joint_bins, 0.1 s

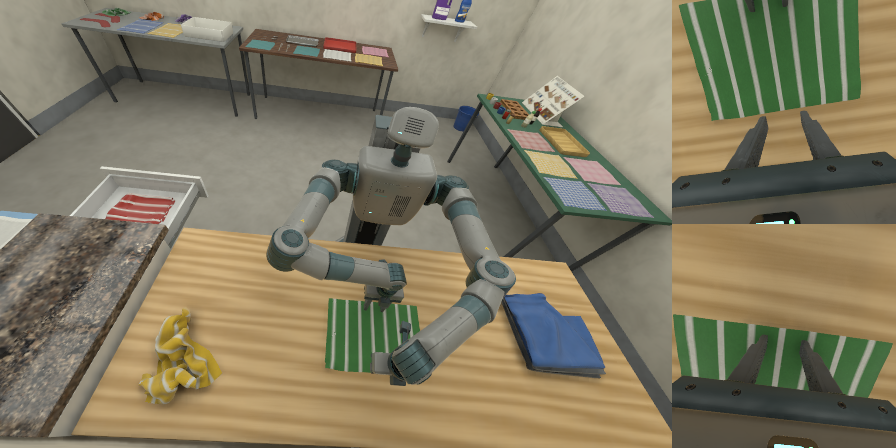R joints 101 18 -107 117 -87 74 96, 481 -20 814, 1 -1 -100, -2 100 -1, 55. L joints 99 3 -97 57 105 -93 -126, 704 -16 901, -10 1 -99, -2 100 1, 56. Torso joints 586. Base. Camera 856 -242 1752, -63 3 -77, -8 99 11

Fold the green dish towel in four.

128 128 128 128 128 128 128 109 128 128 128 128 128 128 128 111 128 128 128 128
